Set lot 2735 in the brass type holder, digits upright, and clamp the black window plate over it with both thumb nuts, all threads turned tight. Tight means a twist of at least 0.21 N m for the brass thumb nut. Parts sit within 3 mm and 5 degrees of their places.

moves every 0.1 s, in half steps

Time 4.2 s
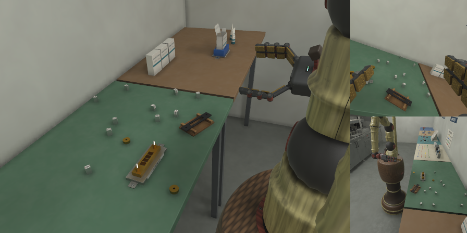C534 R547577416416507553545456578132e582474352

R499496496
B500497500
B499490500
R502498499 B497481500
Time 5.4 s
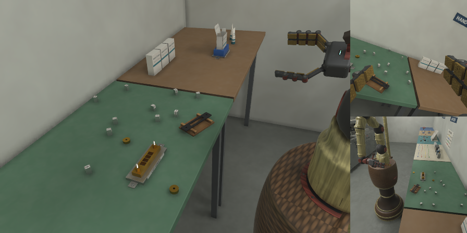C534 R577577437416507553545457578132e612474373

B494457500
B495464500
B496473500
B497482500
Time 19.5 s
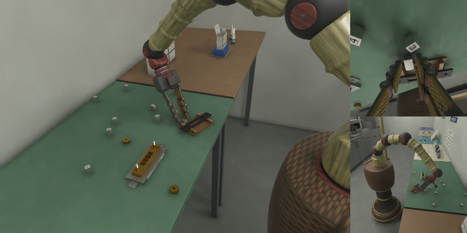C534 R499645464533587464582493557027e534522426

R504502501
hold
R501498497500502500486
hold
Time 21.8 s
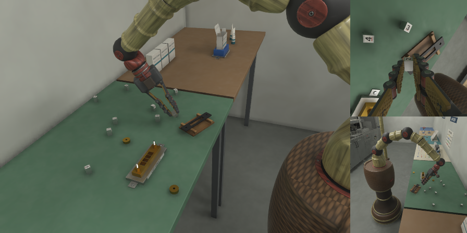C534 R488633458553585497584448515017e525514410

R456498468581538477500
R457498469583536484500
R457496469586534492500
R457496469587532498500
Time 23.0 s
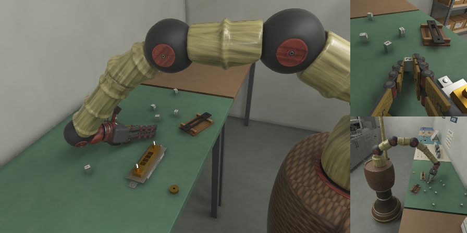C534 R468645445567544560569495427017e498544381

R504504499
R502502499498500501500
hold
hold
R504498501500500500514
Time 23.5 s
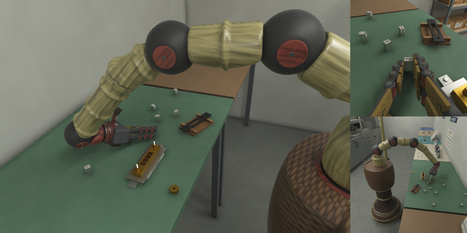C534 R468646445567545560569494428017e498545381

hold
hold
hold
hold
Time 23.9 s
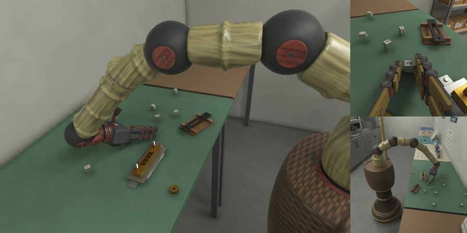C534 R467646445567545560569494428027e498545381

hold
R504488499499500503504
R504466499
R504440501493500511500
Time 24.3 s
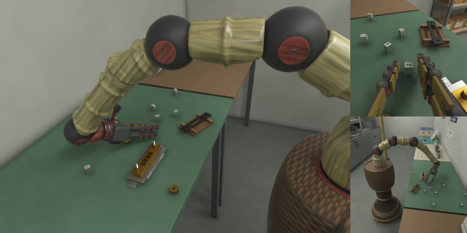C534 R468644445566545560569494428036e499543381

R507424502481502521500
R508430504470502532500
R508456504461502544500
R508482506457502549500
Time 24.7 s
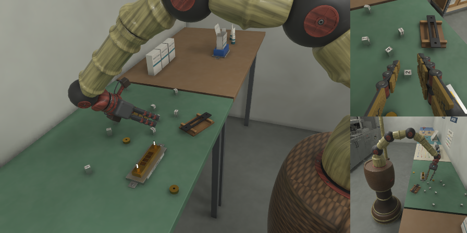C534 R469632445552572546570496428036e509519384

R508494506455504550500
R506498505455504550500
R506500505455502550500
R508502504457502549500
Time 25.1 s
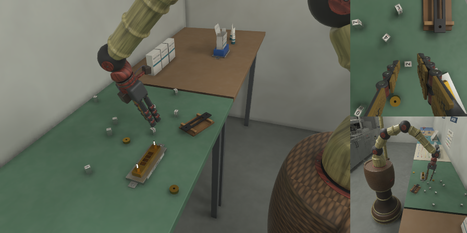C534 R470632446523595519570497428036e525502392

R508504504462502545500
R506506505470502537500
R503506503481502525500
R503506501
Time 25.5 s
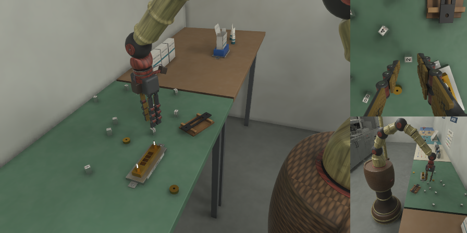C534 R471634447501600501569500428036e535497398

R502500499497500505500
R502498499
hold
hold
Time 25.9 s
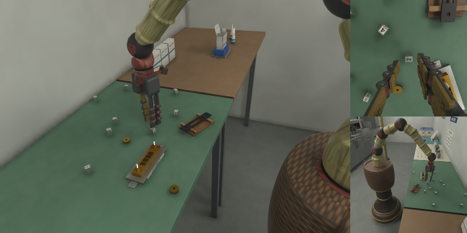C534 R471634447500600501569500428036e536497399

hold
R504512499498500501494
R504526499
R506536498
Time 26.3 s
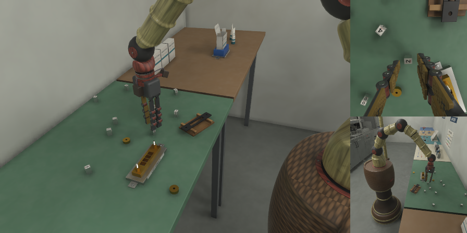C534 R471638447500600500569500428034e535499400

R503530501
R504522499500500500493
R504512499
R504504499
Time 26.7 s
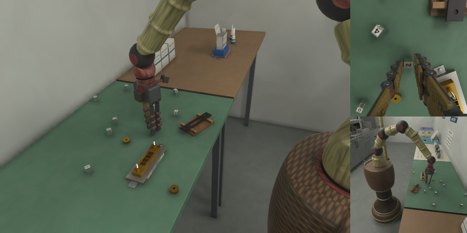C534 R471643447500600500569500428024e534502401

hold
hold
R503496501500500500491
hold
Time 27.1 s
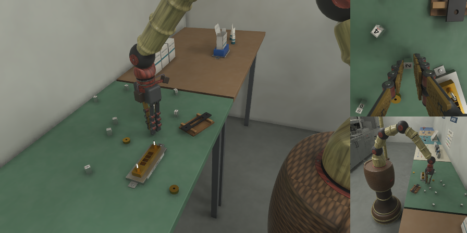C534 R471643447500600500569500428018e533502401

hold
hold
hold
R504496499500500500496
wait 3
R501476496
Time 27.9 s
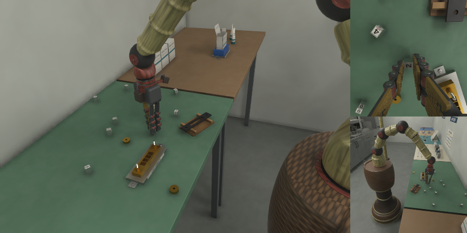C534 R471643447501600500569499428018e533502401

R499452484500496500500
R495424449501488502500
R493416410500480500500
R490422380500474500500
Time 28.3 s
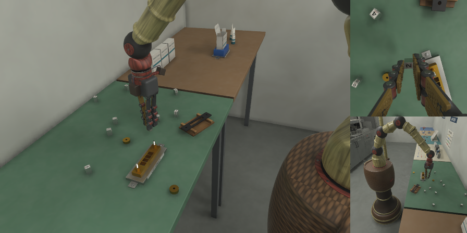C534 R470631438500600500574500433018e537493393

R487442366499470498500
R486470362497468499500
R485490366497468499500
R489500390498472501500
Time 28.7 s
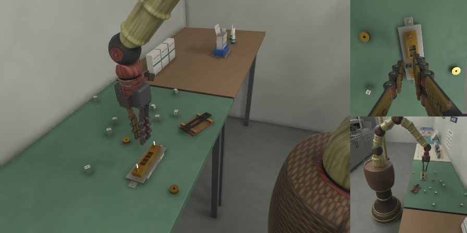C534 R466624407501600501588500453018e539485378

R492500421498478501500
R498504459
R502512485
R502516499
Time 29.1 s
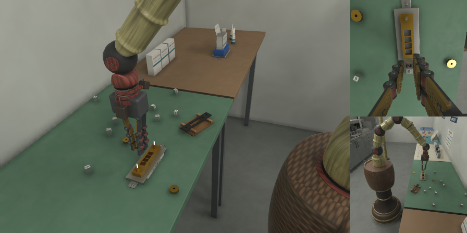C534 R465626399501600500591500459018e539485374

R503512501
R502504499
R504498499
hold
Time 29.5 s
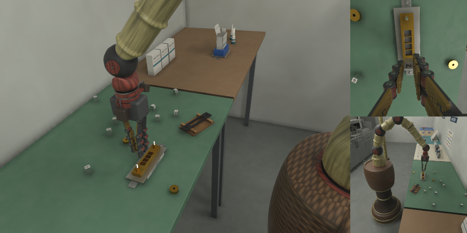C534 R465627399500600500591500459018e538486374

hold
R506512505
R507528508
R509534510
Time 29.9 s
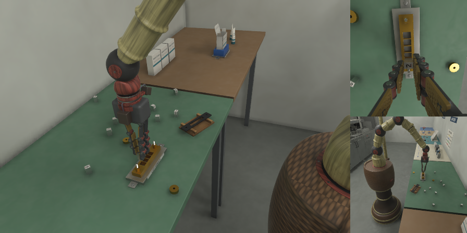C534 R466631400501600500591499459018e536488375

R505526509501498502500
R506518505
R504514501
R504510499
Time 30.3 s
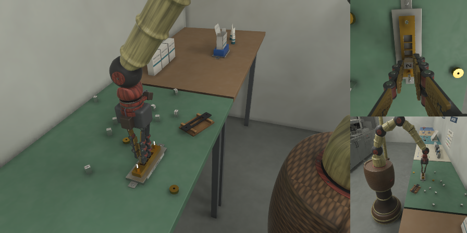C534 R466636401500600500592500460018e535490376

R504512499
R502512499
R502514499
R502512499
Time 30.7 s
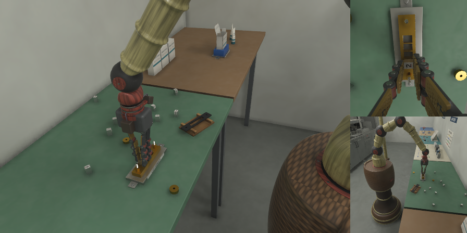C534 R466639401500600500592500460018e533492377

R504508499
hold
hold
R504498501500500500510
hold
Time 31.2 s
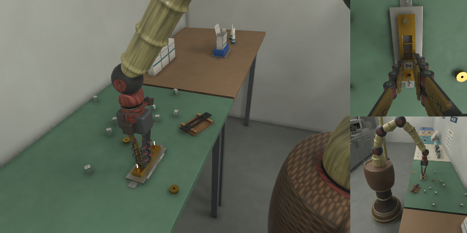C534 R466640401500600500592500460018e532492377

hold
hold
hold
R502496499
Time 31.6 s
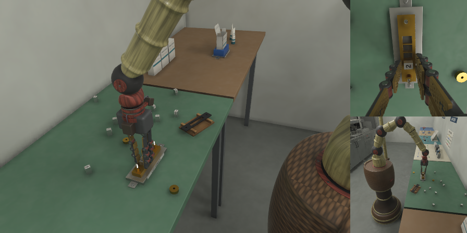C534 R466641401500600500592500460028e532493377

R502492499501500502508
R502476506502502506500
R503456516504502513500
R502436541510504524500
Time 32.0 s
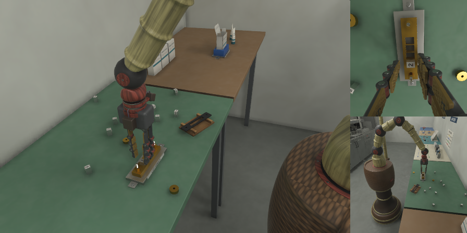C534 R466635403494600502591506459036e536490377

R504430568514508531500
R505448601516512533500
R503476625518514532500
R501494638519514528500
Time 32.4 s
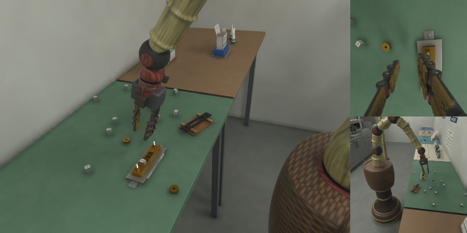C534 R466627425472595515583532454036e547483380

R504498639518512524500
R506496639515512514500
R508496640508512504500
R506496641499512490500
